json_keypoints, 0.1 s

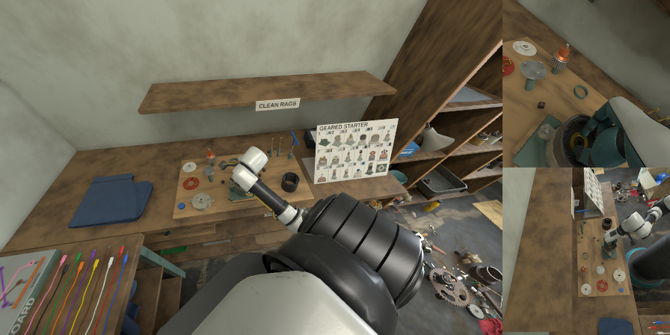R 412 -362 133, 1 5 -100, 85 -53 -2, 7, tips 15 30 125, 16 59 126, 7 44 67, -10 41 60, -21 40 55. Base. Head -44 49. Camera 49 -59 724, 47 -46 -75, -69 -72 0
{"arm": {"points": [410.6, -367.3, 253.1, 400.3, -354.3, 133.5, 423.3, -368.7, 133.0], "thumb": [15.1, 29.5, 124.6], "index": [15.7, 59.2, 125.7], "middle": [6.5, 44.1, 67.4], "ring": [-9.9, 41.4, 60.1], "little": [-21.1, 39.9, 54.6]}, "base": [0.0, 0.0, 0.000], "head": [-0.768, 0.847]}

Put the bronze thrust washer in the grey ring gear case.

{"arm": {"points": [410.6, -367.3, 253.2, 400.2, -354.2, 133.5, 423.4, -368.8, 133.1], "thumb": [15.1, 29.5, 123.6], "index": [15.7, 63.2, 125.7], "middle": [6.5, 44.1, 69.2], "ring": [-9.9, 41.4, 63.1], "little": [-21.1, 39.9, 57.6]}, "head": [-0.766, 0.847]}
